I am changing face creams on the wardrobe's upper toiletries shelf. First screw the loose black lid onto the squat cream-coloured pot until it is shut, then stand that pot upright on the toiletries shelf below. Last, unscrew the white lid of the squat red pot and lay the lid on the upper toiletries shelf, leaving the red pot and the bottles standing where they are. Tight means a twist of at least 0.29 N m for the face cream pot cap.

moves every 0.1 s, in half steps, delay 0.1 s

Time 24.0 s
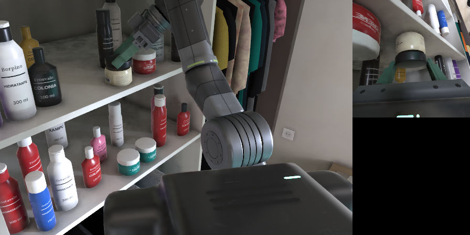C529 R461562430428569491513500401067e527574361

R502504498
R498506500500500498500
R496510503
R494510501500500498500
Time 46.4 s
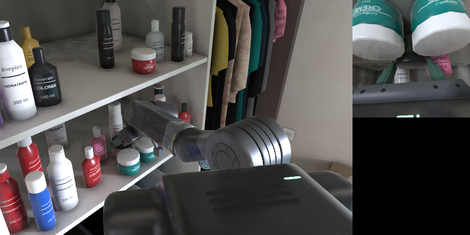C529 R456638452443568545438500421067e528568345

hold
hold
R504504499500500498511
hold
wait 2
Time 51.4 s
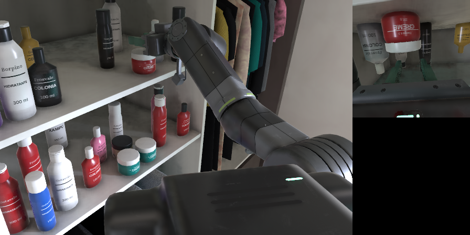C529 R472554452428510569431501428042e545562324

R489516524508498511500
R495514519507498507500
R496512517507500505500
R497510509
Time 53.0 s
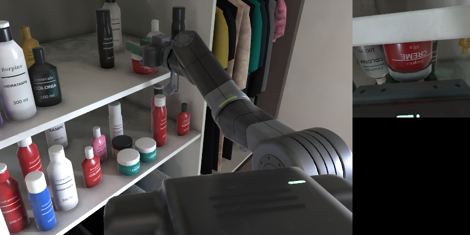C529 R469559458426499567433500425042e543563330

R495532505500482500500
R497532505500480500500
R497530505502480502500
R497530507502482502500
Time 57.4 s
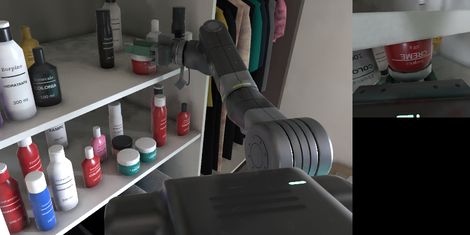C529 R467559454405499531469500405042e542566343

R504496497
R509478491502504500500
R513462482499510496500
R516460469496518488500
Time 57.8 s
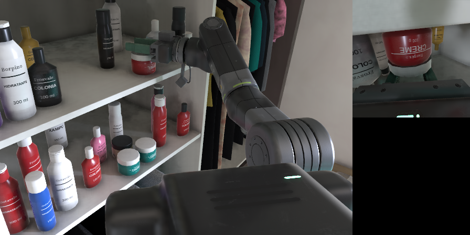C529 R468556453406501534466500406042e542566342

R519466465493524483500
R521476466491528483500
R524486470491530483500
R522494474489530483500
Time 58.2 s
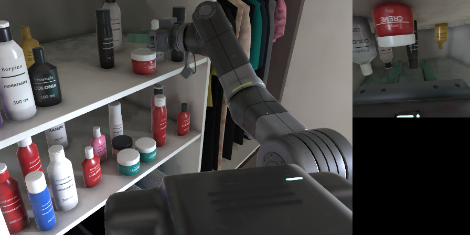C529 R472550446416516552447500415042e545563327

R522498474488530486500
R523504478486530488500
R523508478482528491500
R521514481479528493500
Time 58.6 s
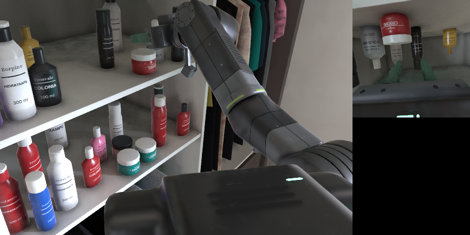C529 R477551441431529566430497428042e547562319

R520518483477528495500
R516522487477528497500
R515526490478526499500
R511530492478522501500
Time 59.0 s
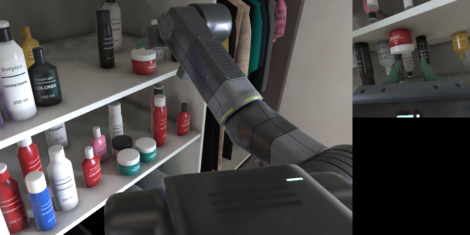C529 R480554438444541572418489443042e548562317

R508530497479520505500
R504530499479518507500
R502528500483514507500
R500524502484510504500
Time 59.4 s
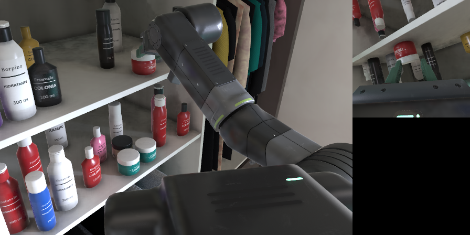C529 R481561438453551572412478458042e548562317

R501522504486510504500
R499520504490508503500
R498514500492506503500
R500506500
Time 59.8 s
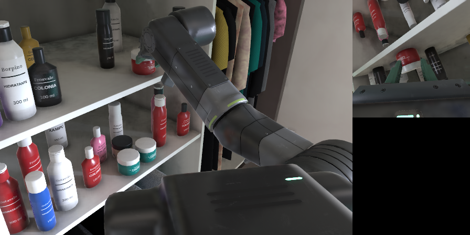C529 R480566439456556571410472467042e546562319

hold
hold
R504500497
hold
R502498500500500500516
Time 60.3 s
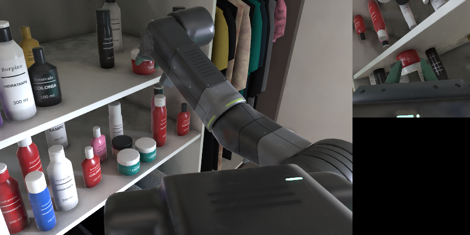C529 R480566439457556570410471468042e546562319

R501500504
R499504508
R498506512
R498506514
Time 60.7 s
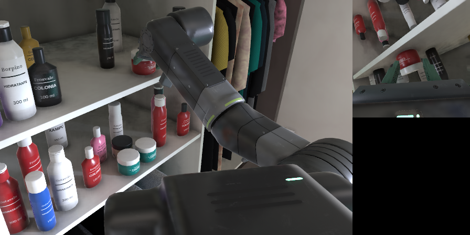C529 R480567440457556570410471468058e545562321

R498508514
R498506512
R500504510
R499504506
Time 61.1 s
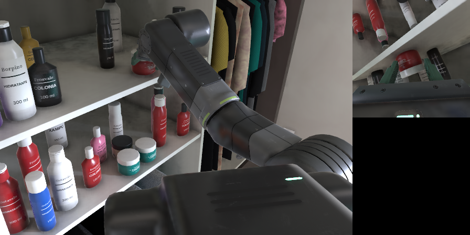C529 R478568443457556570410471468058e543562323

R500502502
hold
R504498499
hold
hold
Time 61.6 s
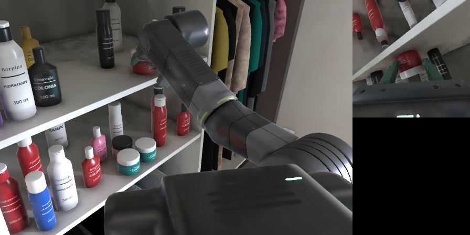C529 R478569444457556570410471468058e543562324

hold
R502498500500500500494
hold
hold
R504500499500500500494
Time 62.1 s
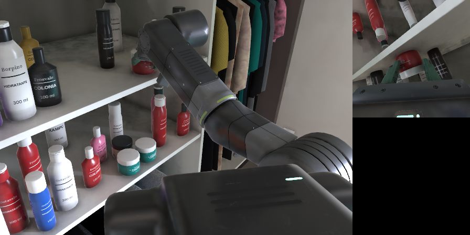C529 R478569444457556570410471468052e543562324

hold
R504498497500500500494
hold
hold
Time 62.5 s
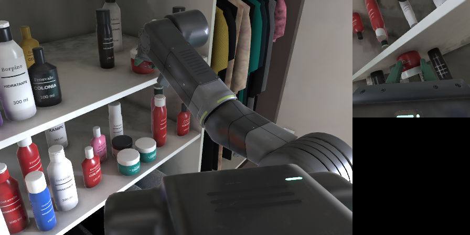C529 R478569444457556570410471468040e543562324

hold
R502500500500500500525
hold
hold
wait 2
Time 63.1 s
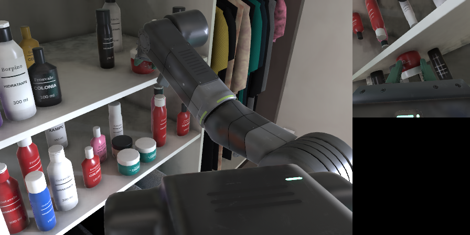C529 R478569444457557570410471468048e543562324

hold
R502498500502502500500
R500498502502506498500
R497498505501512494500
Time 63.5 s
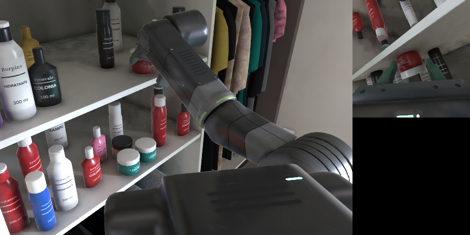C529 R478569445458556571409472469065e543562324

R495500507503514491500
R495500507503514493500
R499500506501512496500
R501498504502508498500
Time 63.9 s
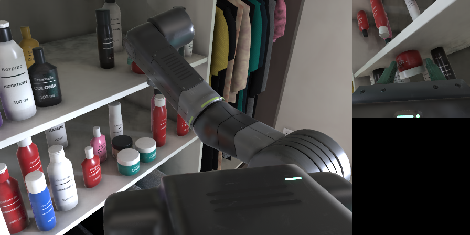C529 R477569446468557576405477478065e540563326

hold
hold
hold
hold
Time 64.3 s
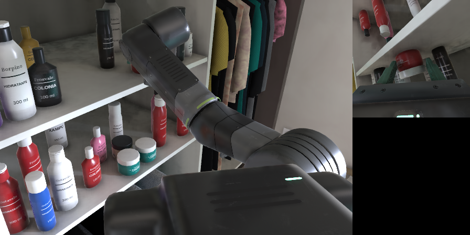C529 R477569447470557577405478480065e539563327

R502500500500500500494
hold
hold
R504498499
R504498499500500500494
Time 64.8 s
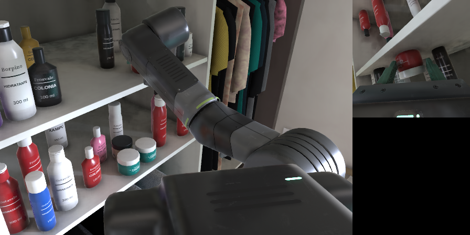C529 R476569447470557577405478480060e539563327

hold
R502500500500500500494
hold
R504500497
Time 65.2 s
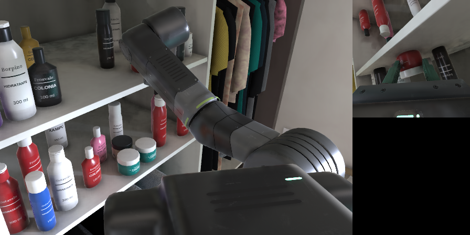C529 R476569447471557577405478480048e539563327

hold
hold
hold
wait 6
R504496499
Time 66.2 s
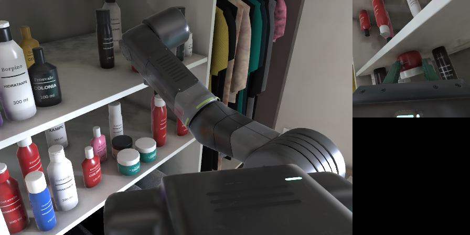C529 R477569447471557577405478480048e539563327

hold
hold
R504500497
hold
R504498497500500500532
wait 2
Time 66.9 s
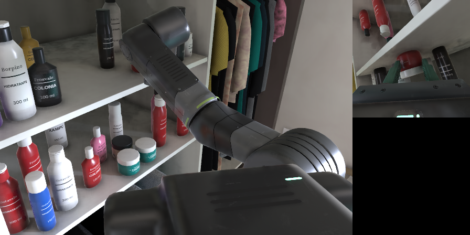C529 R477569447471557577405478480048e539563327

hold
hold
hold
R502498500
R501496506501500496500
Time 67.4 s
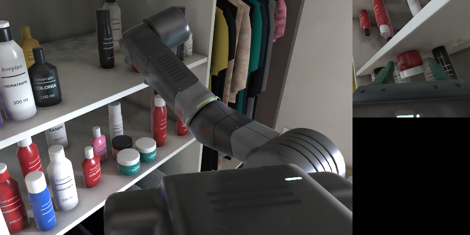C529 R477569447471557577405478480080e539563327

R500492514502498490500
R499486520504498485500
R498482525503498481500
R498482525503498481500
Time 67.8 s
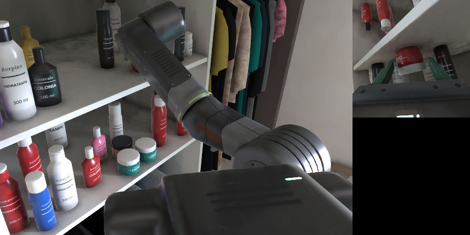C529 R476567451475558577403487479080e536564330

R498484525506498483500
R501486518504498487500
R502490512502498490500
R501494506
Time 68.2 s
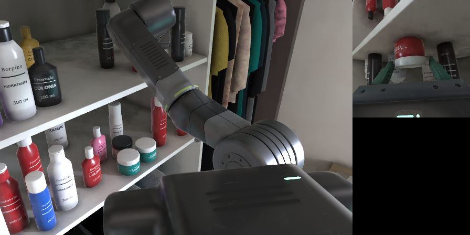C529 R475564455480559578403499477080e530566337

hold
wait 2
R504498499500500500460
R504498499500500500460
R502500498500500500460
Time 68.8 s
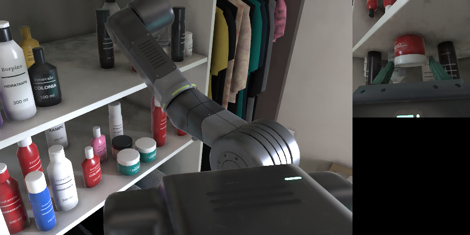C529 R475563456481559578403501476080e529566338

R502500498500500500460
R504500497500500500490
R504500499500500500490
R504498497500504500490
R504498497500512500500
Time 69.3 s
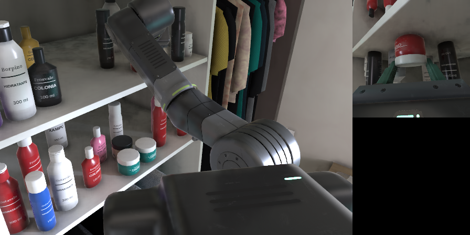C529 R475563456481559579403500476065e529566338

R504498497500522500500
R505498495502528500500
R507498495502532500500
R507498495500534500500
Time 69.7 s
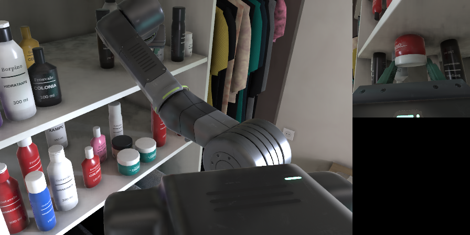C529 R476563456493559581400501491065e526567339

R505500495500534500500
R505500495500534500500
R507498495500534500500
R508498497500534500500
